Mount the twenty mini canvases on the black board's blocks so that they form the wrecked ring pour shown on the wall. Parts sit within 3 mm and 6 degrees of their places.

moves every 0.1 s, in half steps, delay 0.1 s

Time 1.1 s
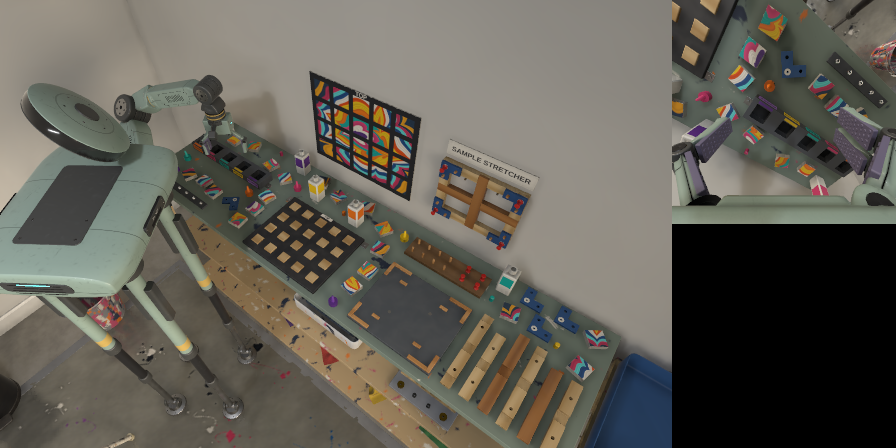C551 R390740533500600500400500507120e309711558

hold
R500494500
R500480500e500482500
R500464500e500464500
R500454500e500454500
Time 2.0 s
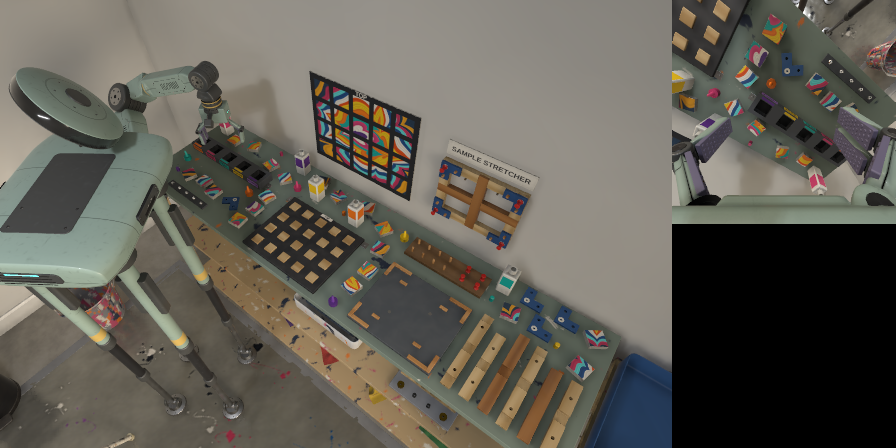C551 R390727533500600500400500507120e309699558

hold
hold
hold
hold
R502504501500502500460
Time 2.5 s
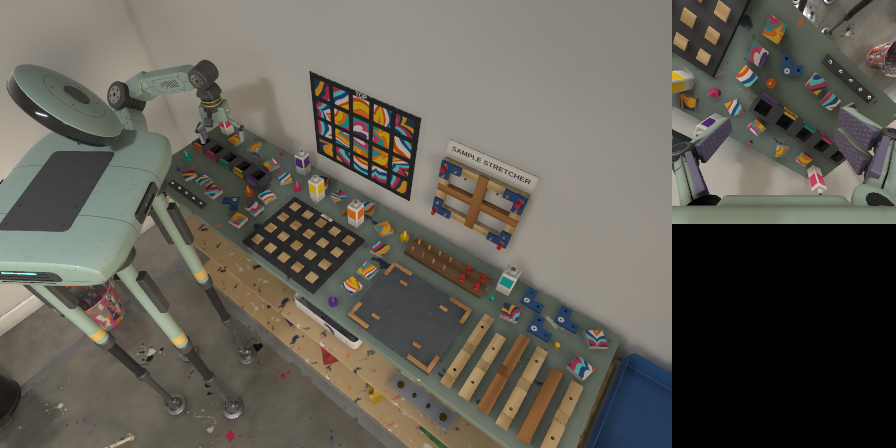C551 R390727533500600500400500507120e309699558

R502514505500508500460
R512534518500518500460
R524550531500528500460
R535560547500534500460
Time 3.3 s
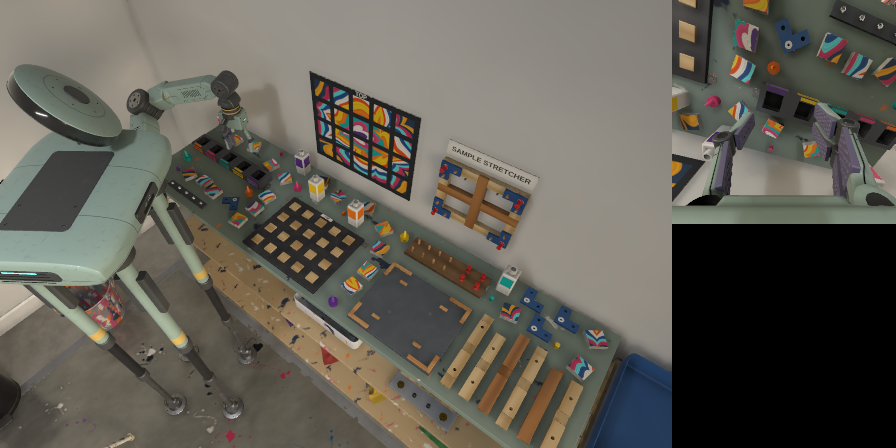C551 R402748549500600499410500543065e318714568

R545566564503534499500e521522511
R545564564503534499500
R546564562501534498500
R542568556501534498500
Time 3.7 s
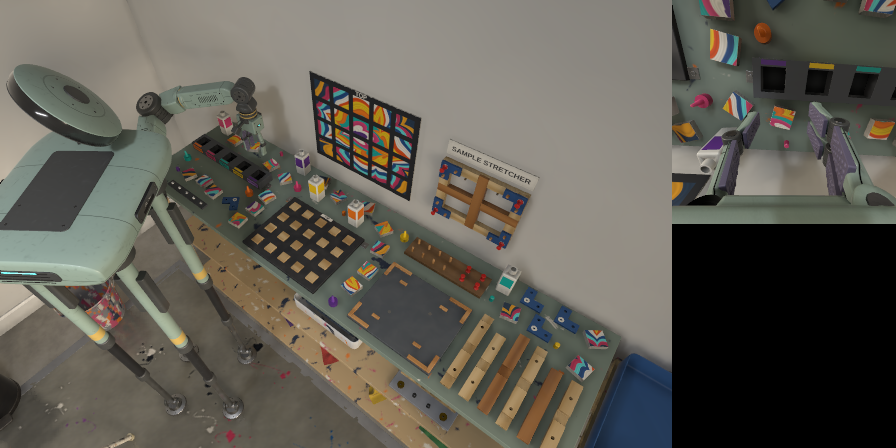C551 R411760560499600500422500562062e323719570

R535568547501532498500
R522566531503526499500
R509560515503516499500
R503550503501508498500
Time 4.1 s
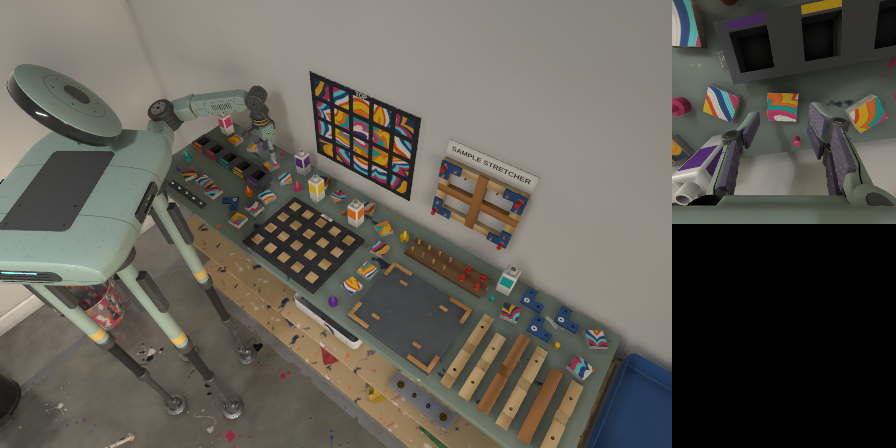C551 R417774569499600500436500577062e328728572

R501538503
R499524502
R500510500
hold
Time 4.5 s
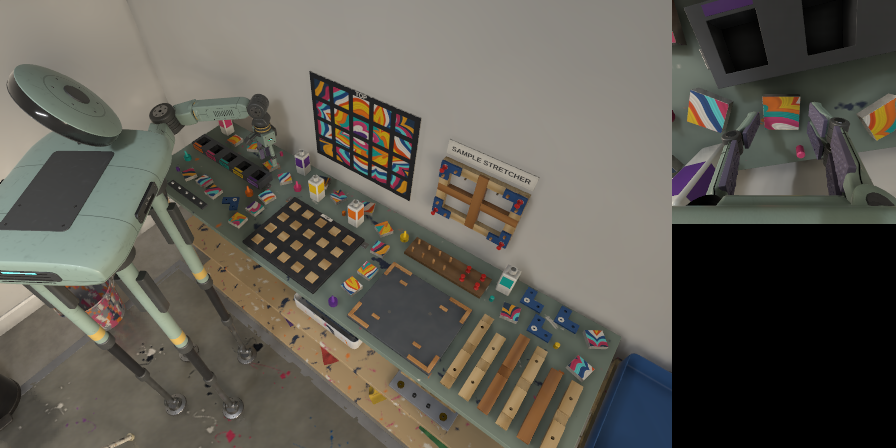C551 R417781569500600500438500579062e328733573

hold
hold
R501508498
R503516497
R503520497
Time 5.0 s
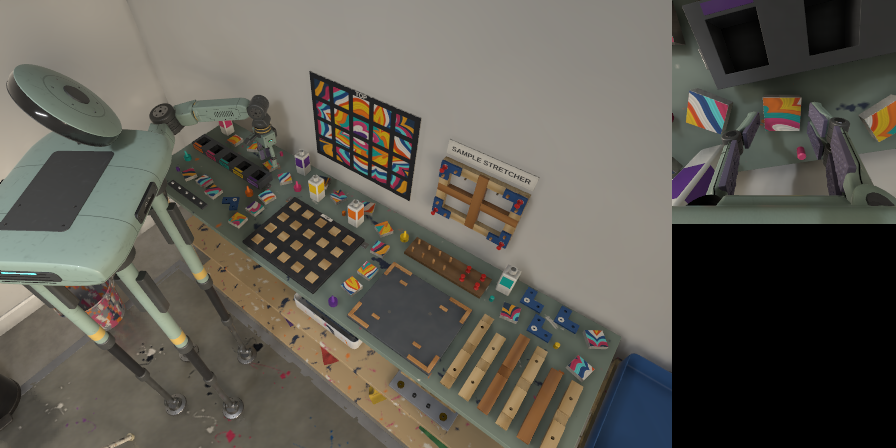C551 R417783569500600500438500579062e328733573

R501518498
R500514500
R500508500500500500480
R500504500
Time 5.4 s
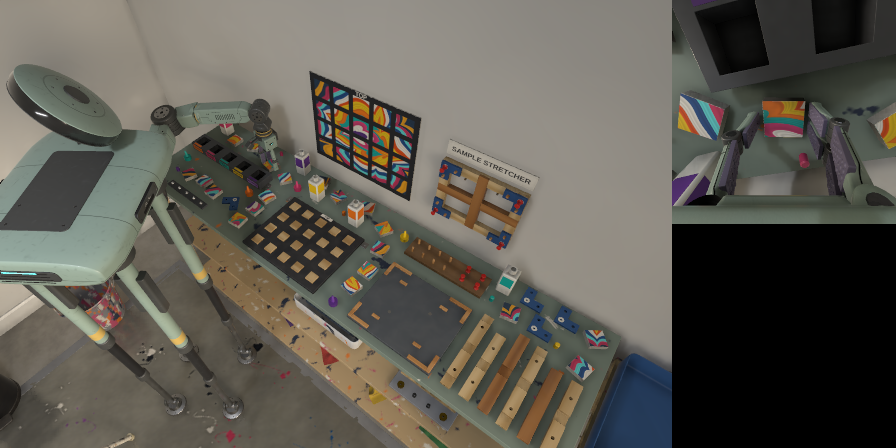C551 R418786568500600500438500579062e328735573

R500504500
hold
hold
hold
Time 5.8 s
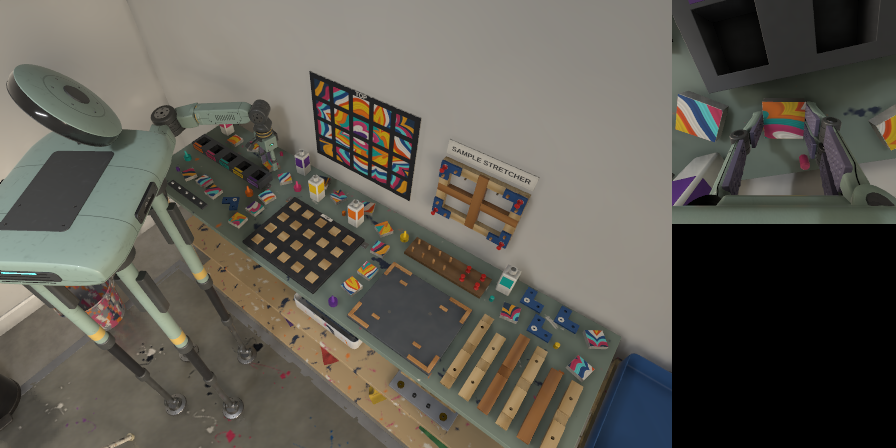C551 R418787568500600500438500579049e328735573

R500500500
hold
hold
R500488500
R500472500
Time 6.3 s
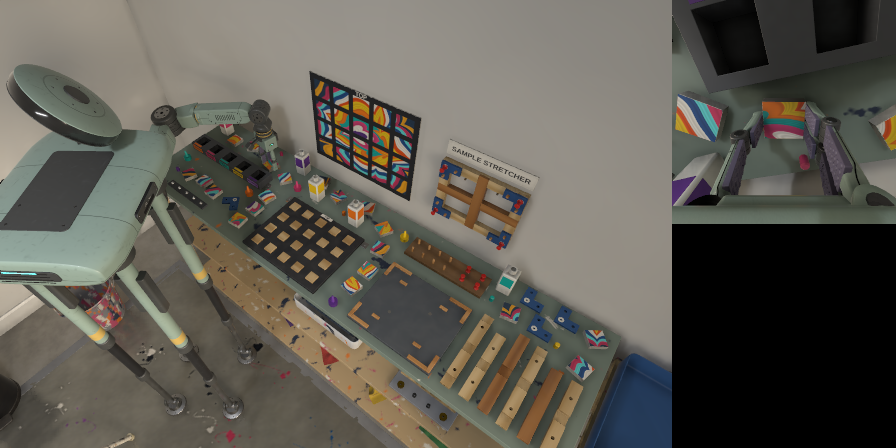C551 R418786568500600500438500579049e328735573

R500446500
R501430498
R504438491
R506460479
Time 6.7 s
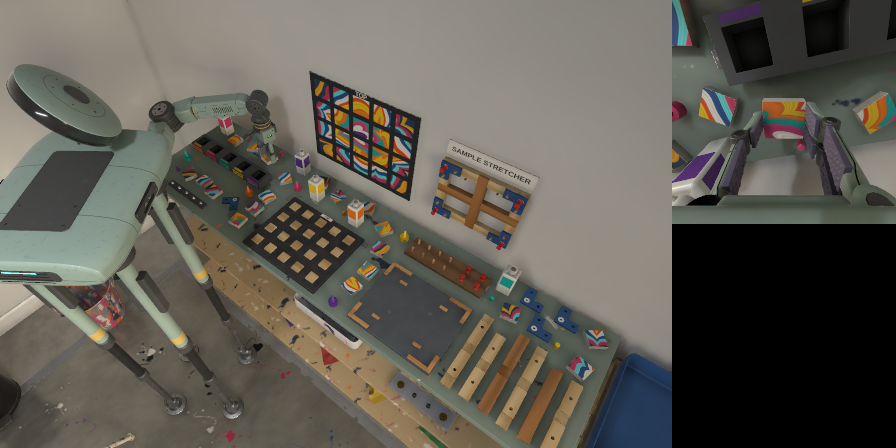C551 R418775568500600500438500579049e328730573

R515482452500496500500
R524494425
R530500404500496500500
R533500399499494502500
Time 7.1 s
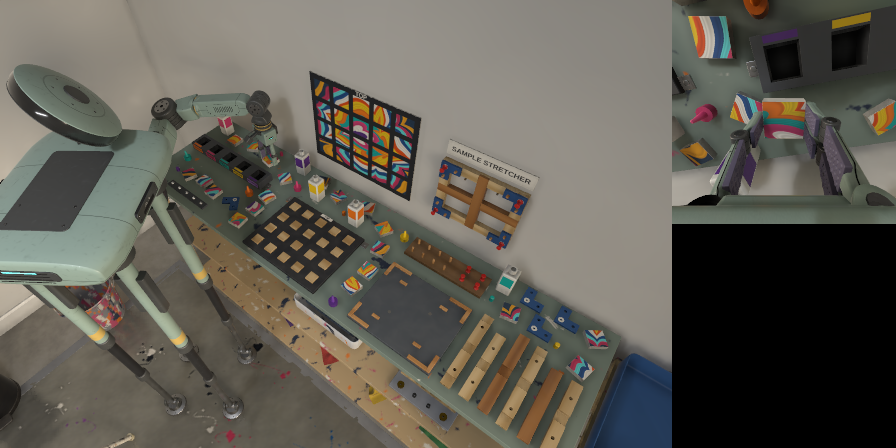C551 R421771556500600500437500577049e332726572

R532500394499494502500
R531500396498494499500
R532500394498494499500
R535500393498494499500
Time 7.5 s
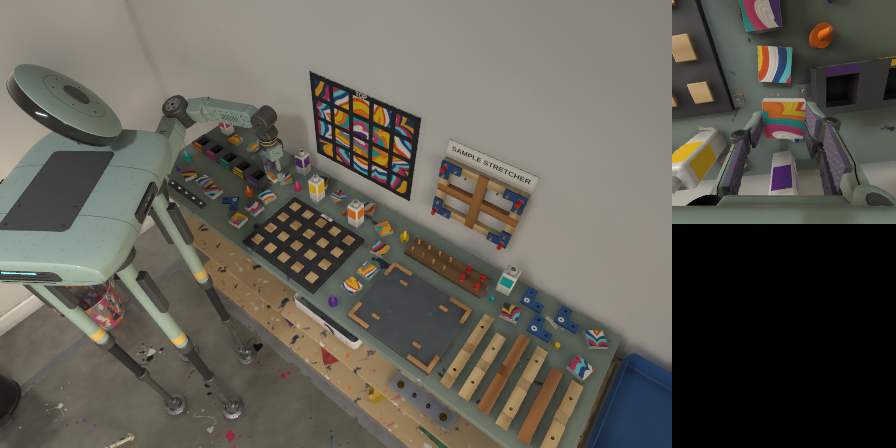C551 R428771534500600500433500574049e344723570

R534500395500494500500
R534500395500494500500
R531500396498494499500
R531500396498494499500
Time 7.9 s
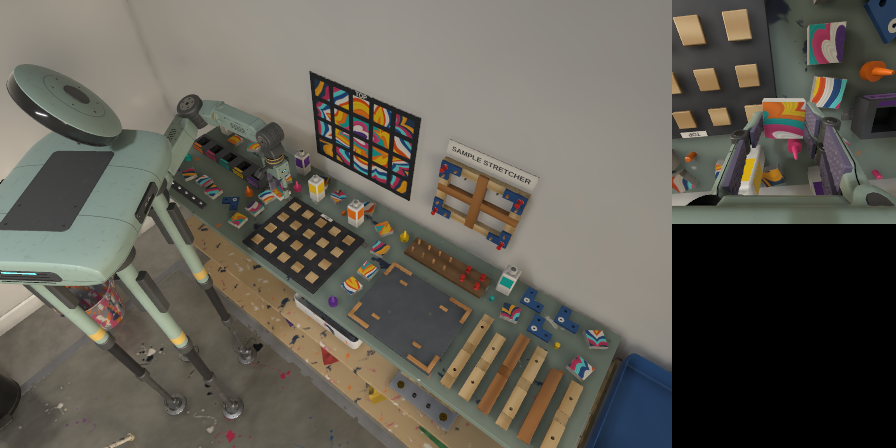C551 R435771511499600501430499571049e360719564

R534500395498494499500
R534500395500494500500
R532500394
R532500394499496497500
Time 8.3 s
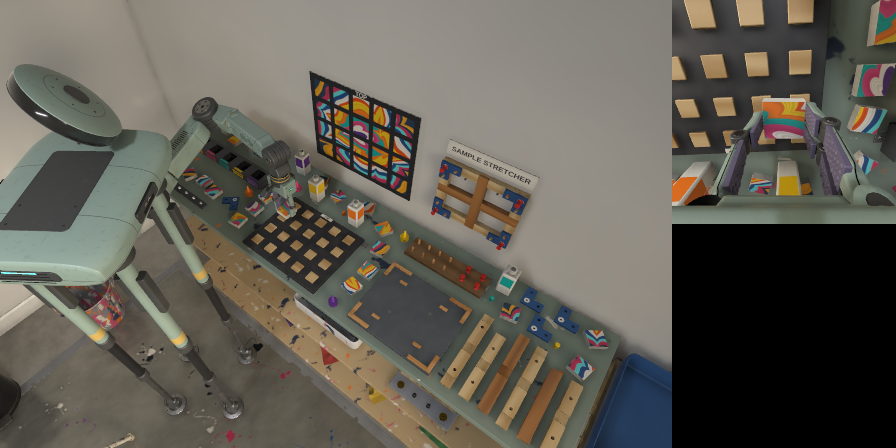C551 R442771489499600500427499568049e377716554

R531500396499494497500
R531500403498494499500
R525508424498496499500
R516518450
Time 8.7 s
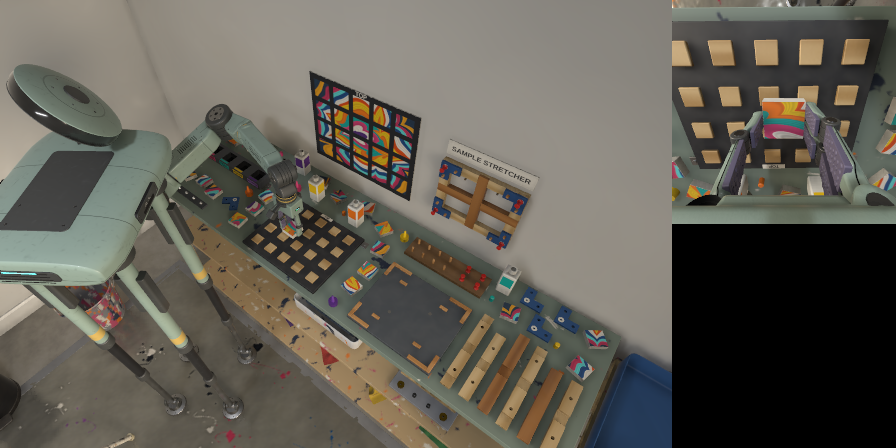C551 R449771467499600500424499565049e392715540

R507530477
R502536494
R500528500500500500500
R499516502
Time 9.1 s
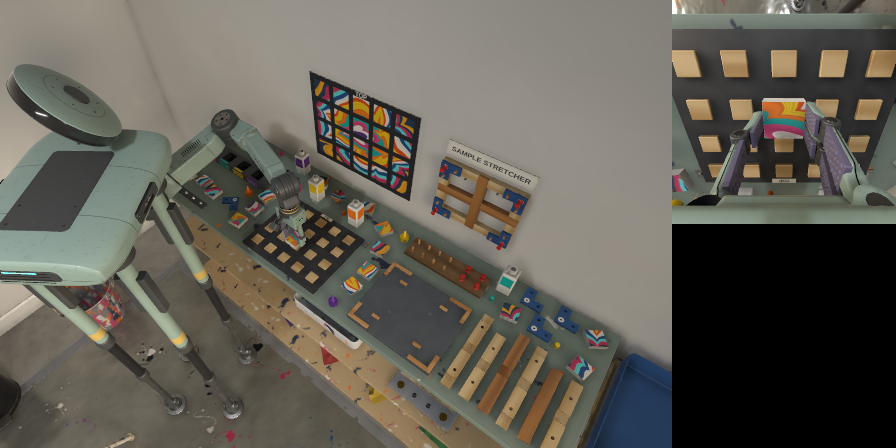C551 R450778463500600500424500565049e397717536

R500506500
hold
hold
R500508500
R500514500500498500500
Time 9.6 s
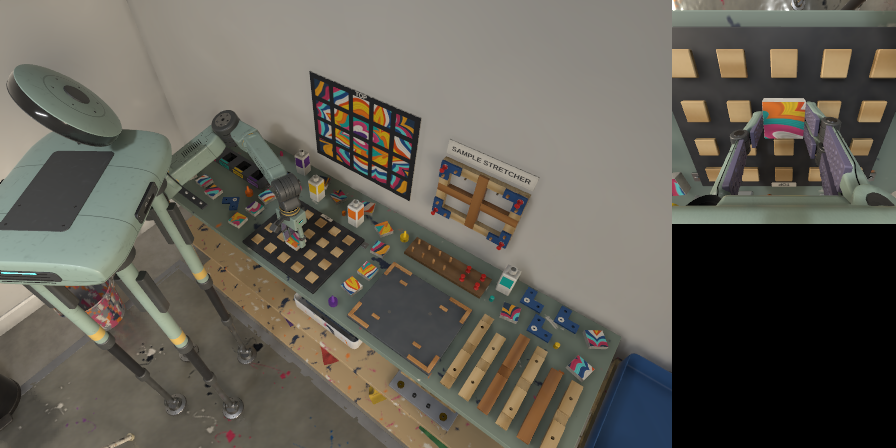C551 R450779463500600500424500565049e397718536

R500518500
R500518500
R498516499
R500512500
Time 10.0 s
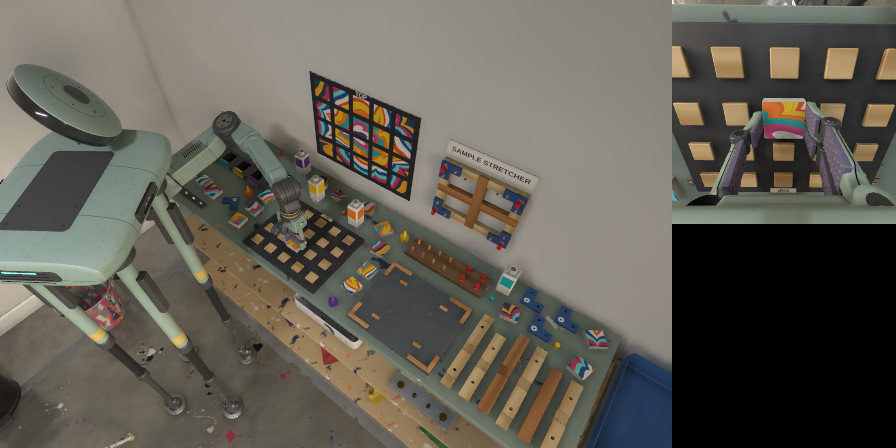C551 R450782463500600500423500564049e397719536

R500506500
hold
hold
R500502500500500500510
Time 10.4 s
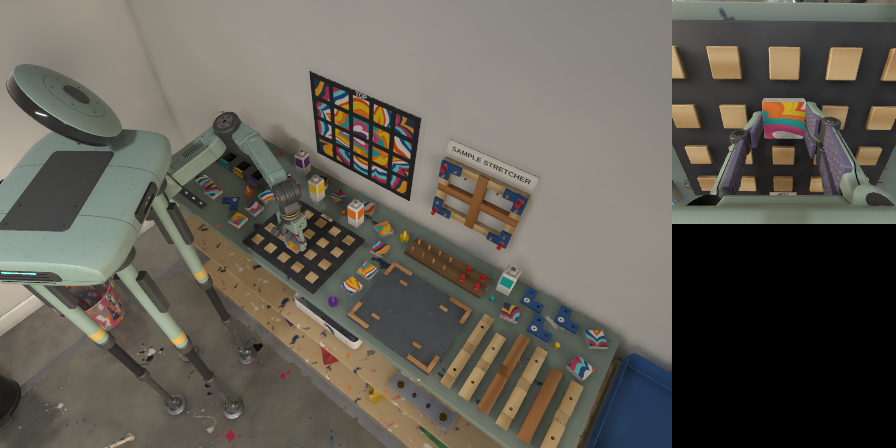C551 R450784463500600500423500564049e397720537

R500502500500500500503
hold
hold
R500500500
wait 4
R500490500
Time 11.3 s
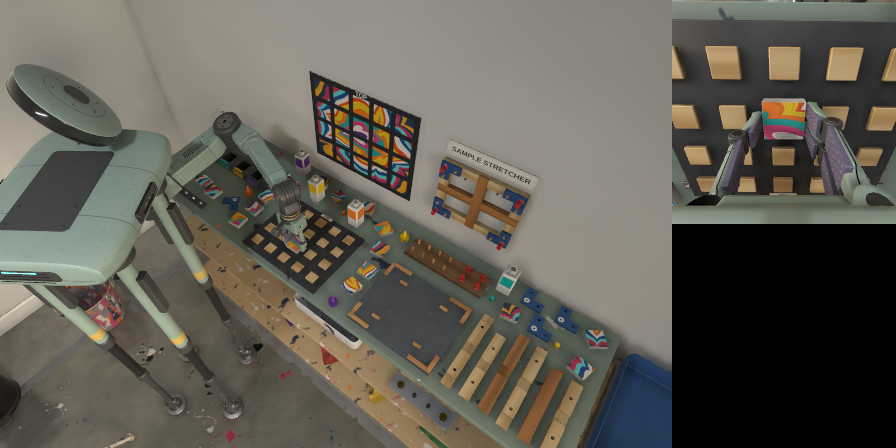C551 R450784463500600500423500564052e397720537

R502474501
R503448508
R503430519
R509420541500496500500
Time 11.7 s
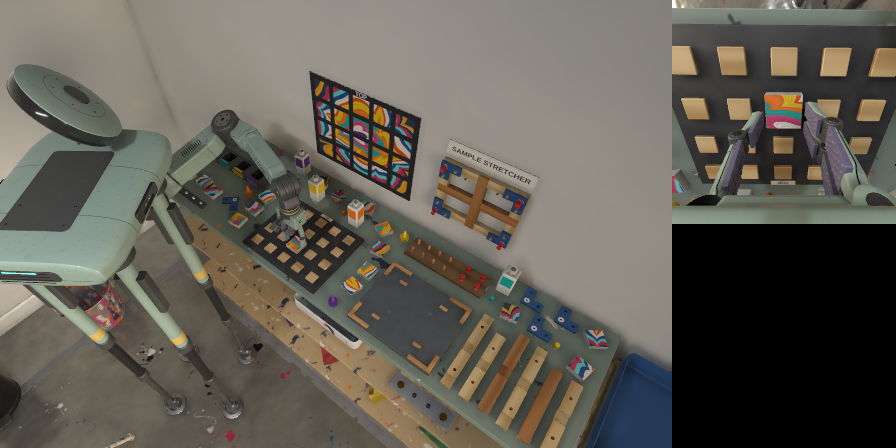C551 R450774465500600500423500564052e396716537

R516422561500494500510
R520434577500492500500
R523448587502492501500
R527466597502490501500
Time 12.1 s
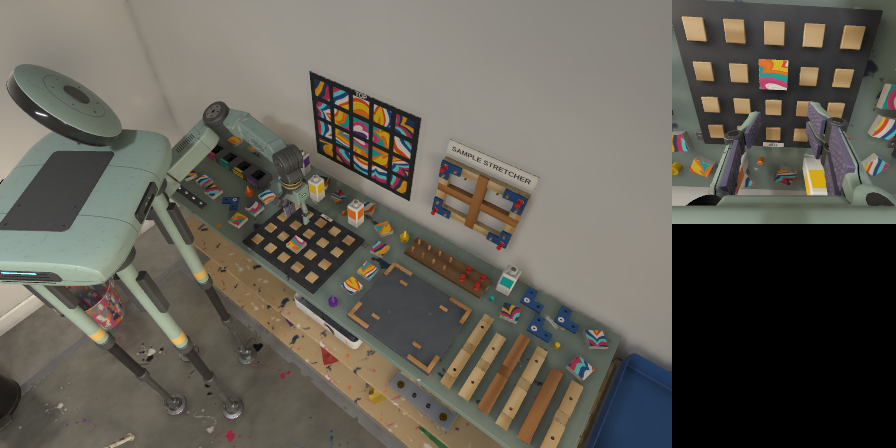C551 R454761478501600500420501560062e391712540

R528486600500490500500
R528498602500490500500
R527500604502488501500
R528502602502488501500
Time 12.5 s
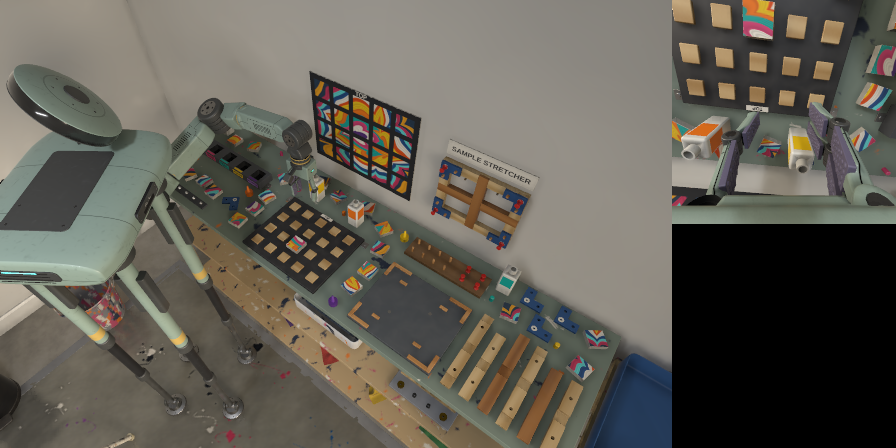C551 R460758499500600499416500554062e385712546

R528502602500490500500
R527500604501490498500
R527502604503490499500
R527510599502490501500
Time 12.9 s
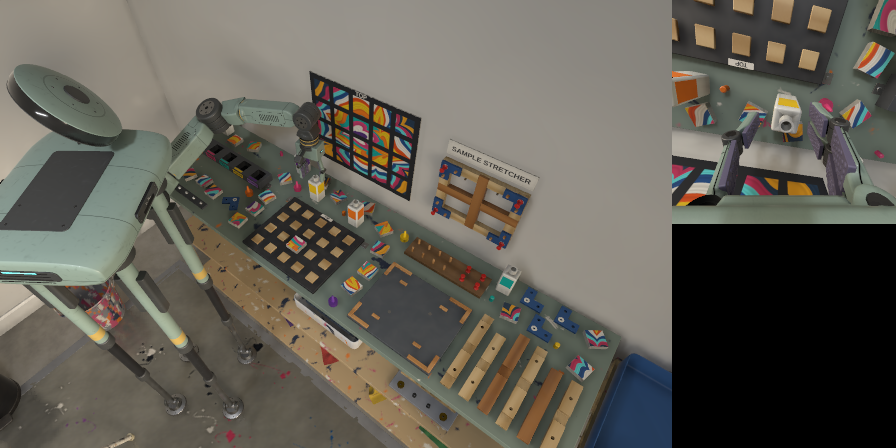C551 R466758521500600499412500547062e382714550

R528522596500490500500
R521544576501492498500
R513562553503494499500
R508572527
